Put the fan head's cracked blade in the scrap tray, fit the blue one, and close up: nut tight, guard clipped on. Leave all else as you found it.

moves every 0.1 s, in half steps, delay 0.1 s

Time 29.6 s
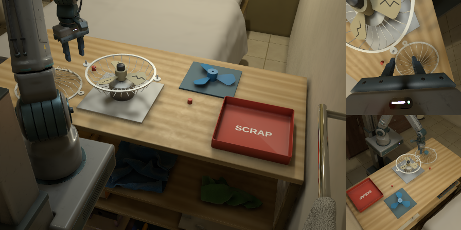C539 R424669529500600500428500431046e416557458

R614478478500536500500
R611476478500536500500
R607480480498536499500
R599488482500532500500
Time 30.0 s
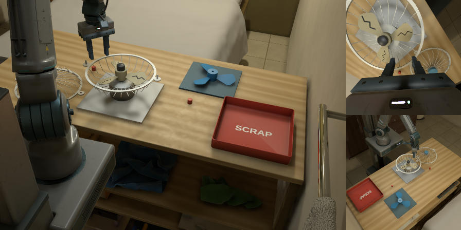C539 R446664525499600500413500451046e423556456

R573504484500524500500
R546516490500518500500
R518516495
hold
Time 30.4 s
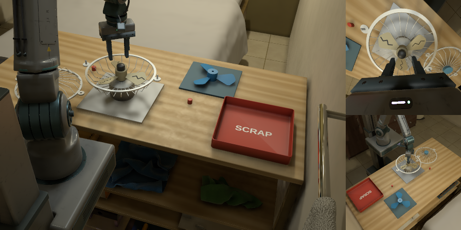C539 R459665522499600500406499466046e425557458

hold
hold
hold
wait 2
R502518501
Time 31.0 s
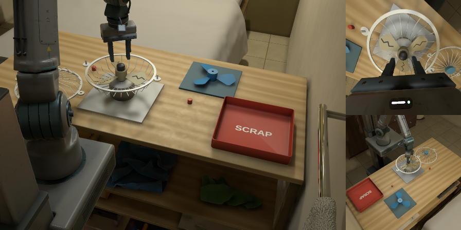C539 R459665522500600500406500466046e425557458

R502536501
R500546500
R499540502
R500524500
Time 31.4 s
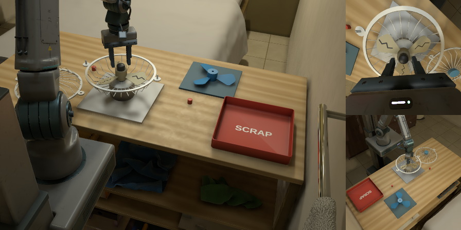C539 R459673522500600500406500466046e426559462

hold
hold
R498500499501500498460
R500500500499500497460
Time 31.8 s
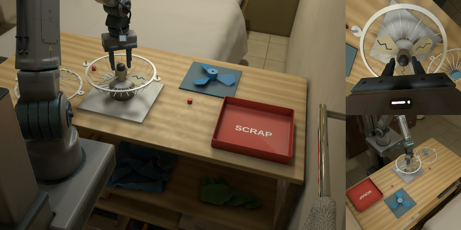C539 R459674522500600500406500466038e426559463

R500500500498500499462
hold
hold
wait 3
R500498500500466500500
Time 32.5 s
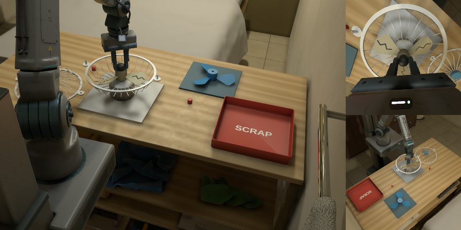C539 R459674522500600500406500466029e425559463

R500498500500430500500
R500498500500396500500
R500498500500382500500
R500498500500372500500
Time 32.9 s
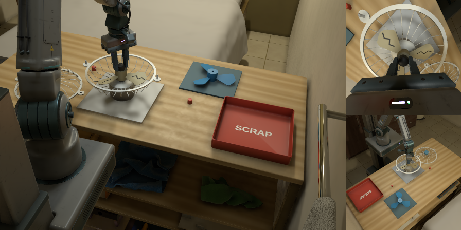C539 R459674522500600500434500425029e429559462

R500498500498370499500
R500498500498370499500
R502498501498372499500
R502498501498372499500
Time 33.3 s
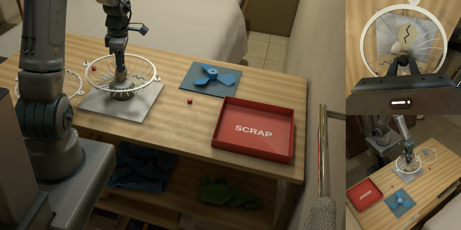C539 R459674522500600500506500400029e433558460

R502498501498372499500
R502498501499370497500
R502498501499370497500
R502498501499372497500
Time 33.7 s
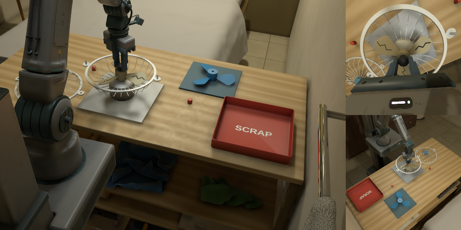C539 R459674522500600500587500451029e439558458

R502498501499372497500
R502498501499370497500
R500498500499370497500
R500498500499372497500
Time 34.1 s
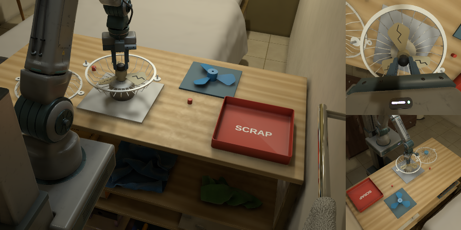C539 R459674522499600500593501536028e444558457

R499498502499372497500
R499498502501372498500
R500498500501370498500
R500500500501370498500
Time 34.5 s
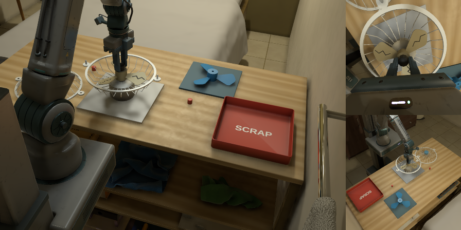C539 R459674522500600500532500595028e449559456

R500500500500376500500
R500500500500398500500
R500500500500426500500
R500500500500460500500
